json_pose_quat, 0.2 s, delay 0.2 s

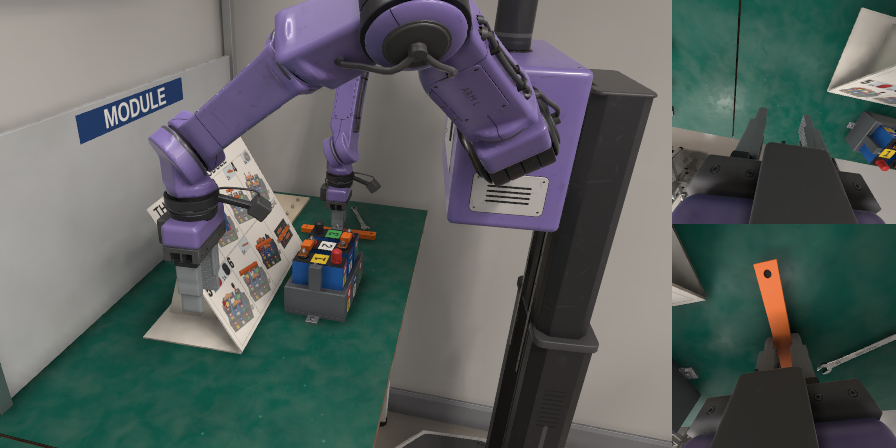R 359 -284 821, 0 0 -100, -4 -100 0, 21. L 467 337 1013, 0 0 -100, -3 -100 0, 46. Base. Camera 195 943 1435, 12 -89 -44, -99 -15 3
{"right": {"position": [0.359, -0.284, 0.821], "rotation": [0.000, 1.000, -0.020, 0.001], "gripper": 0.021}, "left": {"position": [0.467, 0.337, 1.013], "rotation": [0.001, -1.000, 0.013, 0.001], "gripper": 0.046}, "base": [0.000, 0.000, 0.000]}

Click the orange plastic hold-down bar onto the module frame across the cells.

{"right": {"position": [0.357, -0.245, 0.878], "rotation": [0.000, 0.996, 0.088, 0.002], "gripper": 0.000}}
